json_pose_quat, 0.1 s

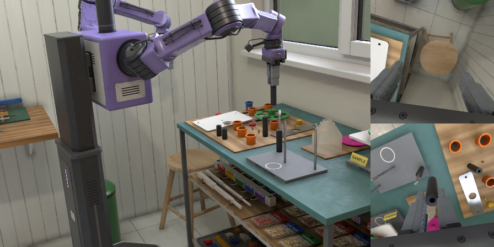R 546 -312 273, 1 0 -100, 30 95 0, 21. L 454 354 266, 0 0 -100, 0 100 0, 94. Base. Camera -528 -1541 634, 47 83 -30, 86 -51 -7
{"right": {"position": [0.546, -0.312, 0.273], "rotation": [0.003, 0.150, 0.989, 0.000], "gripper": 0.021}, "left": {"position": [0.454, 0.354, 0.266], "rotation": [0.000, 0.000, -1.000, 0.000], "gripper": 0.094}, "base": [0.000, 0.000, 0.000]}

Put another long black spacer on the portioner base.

{"right": {"position": [0.520, -0.372, 0.285], "rotation": [-0.001, 0.197, 0.980, -0.002], "gripper": 0.000}, "left": {"rotation": [0.000, 0.000, -1.000, -0.001]}}
